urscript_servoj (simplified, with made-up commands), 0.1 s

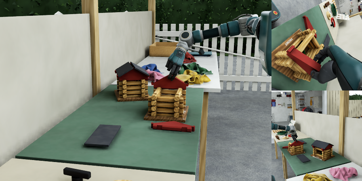R joints 101 86 -115 86 132 -60 -116, 485 -434 179, 42 -5 -91, -1 100 -6, 24, tips 15 27 124, 24 66 126, 6 66 125, -10 42 56, -22 41 51. Torso joints 743. Base. Camera 299 1320 524, 20 -95 -23, -98 -21 -1
servoj([1.7677, 1.4967, -2.0012, 1.4990, 2.3072, -1.0539, -2.0182])
rq_move(190)
set_thumb([0.015, 0.027, 0.124])
set_index([0.024, 0.066, 0.126])
set_middle([0.006, 0.066, 0.125])
set_ring([-0.010, 0.042, 0.056])
set_little([-0.022, 0.041, 0.051])
set_torso([0.743])
set_base([0.000, 0.000, 0.0000])

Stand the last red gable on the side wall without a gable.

servoj([1.7756, 1.5072, -1.9932, 1.5133, 2.2948, -1.0621, -2.0028])
rq_move(120)
set_thumb([0.015, 0.012, 0.124])
set_index([0.024, 0.081, 0.125])
set_middle([0.006, 0.081, 0.125])
set_ring([-0.010, 0.040, 0.061])
set_little([-0.021, 0.039, 0.056])
set_base([0.000, 0.000, -0.0004])
